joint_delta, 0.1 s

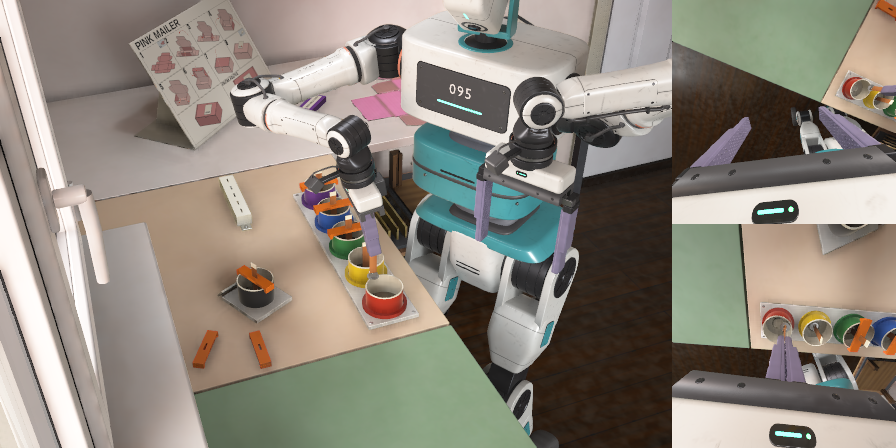R joints 79 28 -79 113 -87 94 119, 344 -53 146, -15 10 -98, -56 -83 0, 1. L joints -24 130 42 119 -54 82 -131, 358 257 298, 0 0 -100, 0 -100 0, 128. Torso joints 381. Base. Camera 1322 710 1079, -61 -54 -58, -65 76 -3

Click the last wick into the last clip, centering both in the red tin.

R496456488480489496488499 B500500500
